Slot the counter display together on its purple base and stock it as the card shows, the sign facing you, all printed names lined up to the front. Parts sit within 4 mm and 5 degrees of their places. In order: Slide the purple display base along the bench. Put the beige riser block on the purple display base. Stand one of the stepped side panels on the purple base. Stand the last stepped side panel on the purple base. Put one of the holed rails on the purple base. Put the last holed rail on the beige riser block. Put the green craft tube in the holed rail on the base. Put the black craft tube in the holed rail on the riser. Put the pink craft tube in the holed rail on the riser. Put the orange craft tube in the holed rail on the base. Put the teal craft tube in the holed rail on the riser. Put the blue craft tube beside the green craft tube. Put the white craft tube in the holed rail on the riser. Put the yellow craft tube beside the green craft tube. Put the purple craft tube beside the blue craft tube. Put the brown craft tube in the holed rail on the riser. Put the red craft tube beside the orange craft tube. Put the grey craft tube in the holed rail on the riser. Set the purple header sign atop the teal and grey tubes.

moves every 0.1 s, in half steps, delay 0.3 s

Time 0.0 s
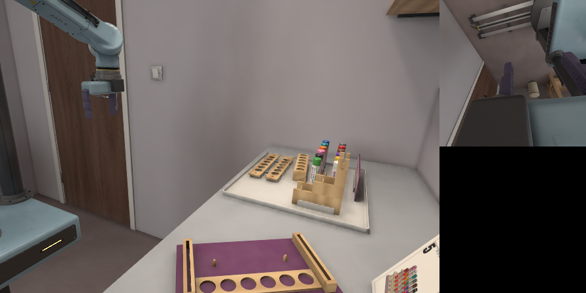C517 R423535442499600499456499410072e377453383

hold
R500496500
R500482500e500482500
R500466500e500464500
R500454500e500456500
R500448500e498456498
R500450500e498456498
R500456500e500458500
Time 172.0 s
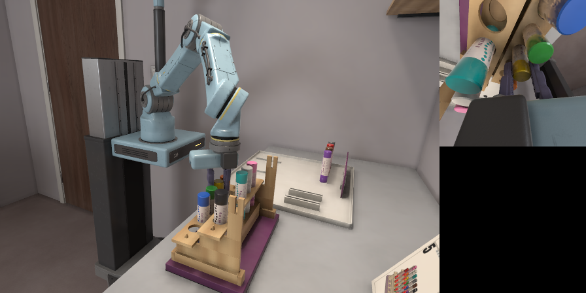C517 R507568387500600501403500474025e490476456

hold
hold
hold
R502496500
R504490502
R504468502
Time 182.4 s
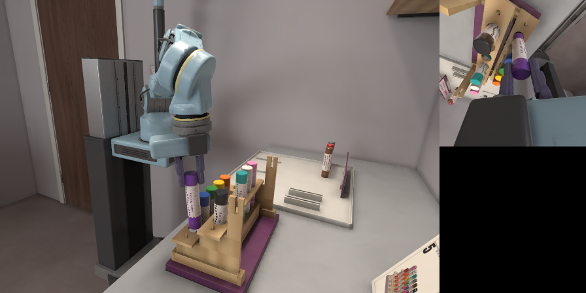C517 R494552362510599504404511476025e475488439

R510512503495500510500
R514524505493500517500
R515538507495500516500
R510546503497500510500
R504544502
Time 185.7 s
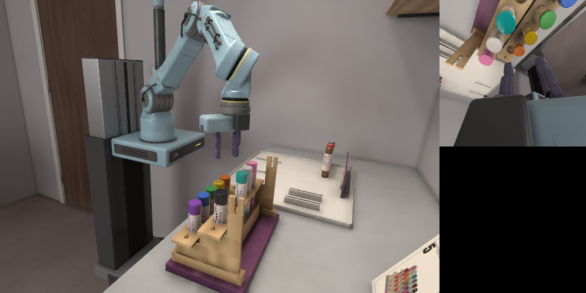C517 R514548395500600500409500458035e490465466

R580512570502484500500
R578514570502484500500
R575512568500484500500
R578512572500484500500
R578512572500486500500
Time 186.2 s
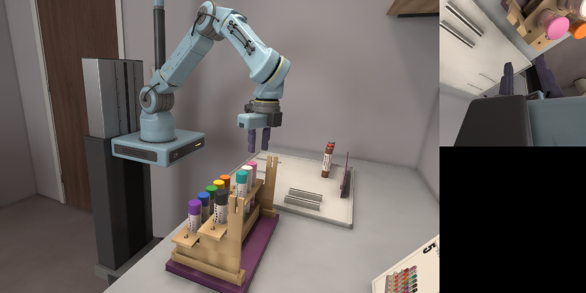C517 R536550415500600500418500443035e498463478

R578512570500486500500
R577512568500484498500
R578514570500484498500
R578512570500484500500
R576514570500486500500
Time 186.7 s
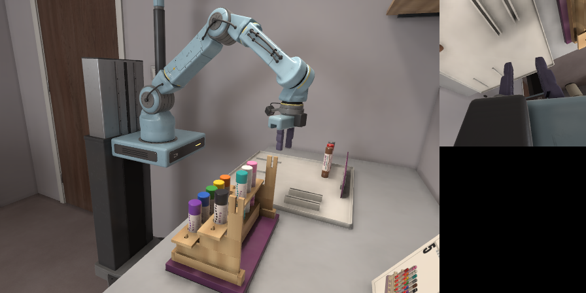C517 R557553434499600500427500432035e507465487

R578512570500486500500
R576512570500484500500
R578514570500484500500
R577514568502484500500
R578512570502484500500
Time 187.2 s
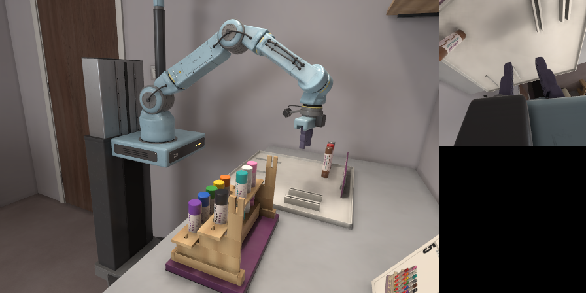C517 R578557454500600500438500422035e517472496

R573512567500486498500
R569510563500486498500
R552510546500490500500
R532506530500494500500
R515502513
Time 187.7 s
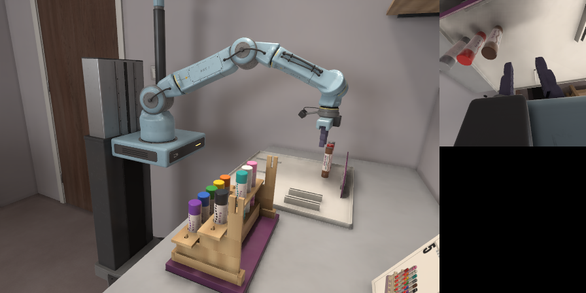C517 R600561473500600500450500413035e528486503

hold
hold
hold
R500500500
hold
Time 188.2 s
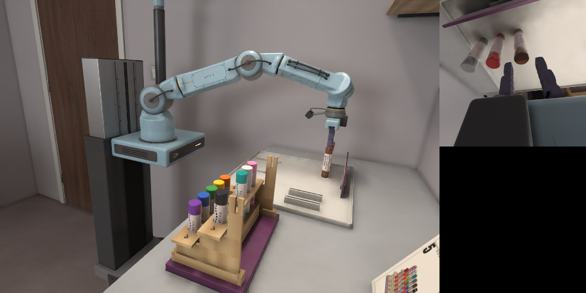C517 R608562480500600500455500411035e532495505

hold
R500512500
R500524500
R500532500
R498534498500500502500
R498526498
R500514498
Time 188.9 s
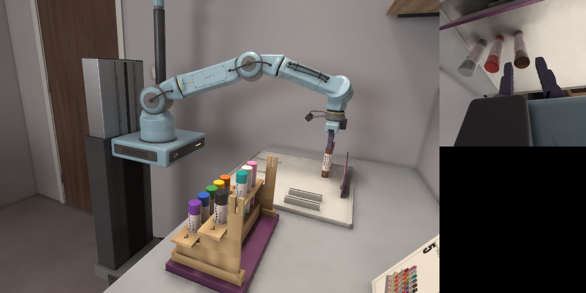C517 R608565480500600500455500411035e533496505

R500506498
hold
R500500500
R500500502500500500465
R500500500
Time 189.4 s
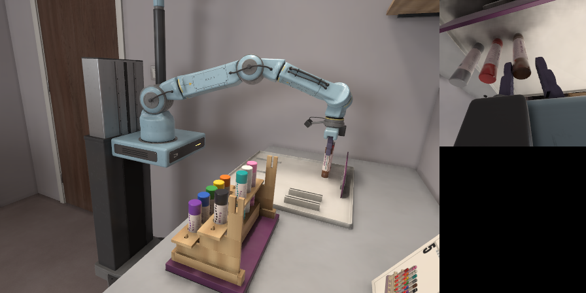C517 R608570479499600500455500411035e533498505

hold
hold
hold
hold
hold
hold
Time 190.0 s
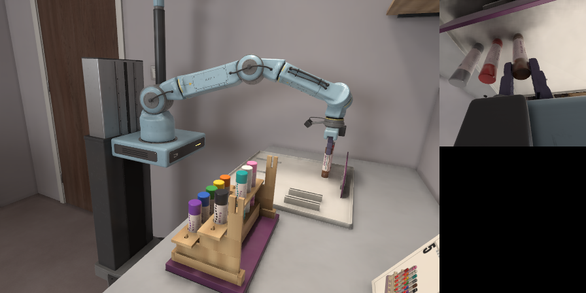C517 R608570479499600500455500411025e533498505

R500492500
R500482500
R500468500
R494458496
R468452474500504500500
R440454448500510500500e465424493
R425456436500514500500e457420489
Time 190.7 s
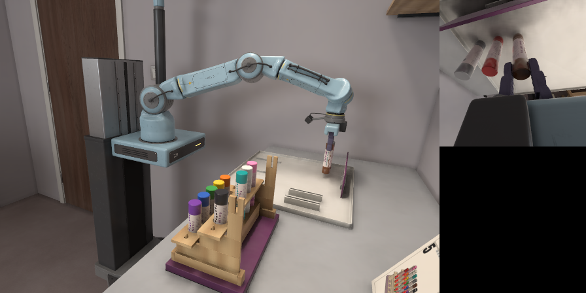C517 R608565479499600500455500411025e533497505

R425458438500514500500
R425456436500514500500
R425456436500514502500
R425458438500514502500
R425456438500514500500
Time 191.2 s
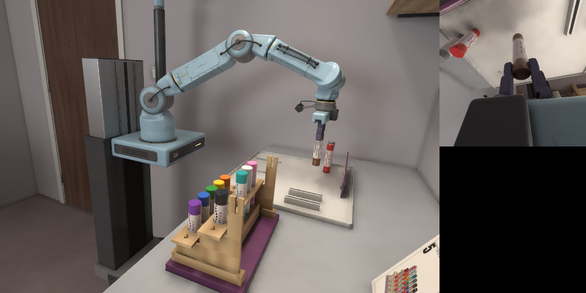C517 R590553465500600501446500416025e523478502

R425456438500514500500
R425456436498514500500
R427458437498514500500
R425458438500514502500
R425458436500514502500
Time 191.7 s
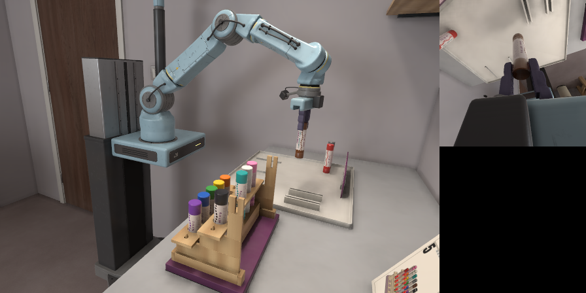C517 R569541448500600501435500424025e510464496

R427458435500514500500
R425456436500514500500
R425456438500514500500
R425456438500514500500
R425458438500512500500
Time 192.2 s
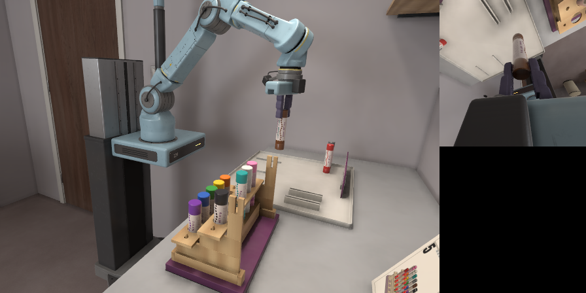C517 R549529430500600500425500434025e499456490

R425458436500512500500
R425458436500514500500
R427462433500516500500
R430470429500518500500
R442494420500518500500
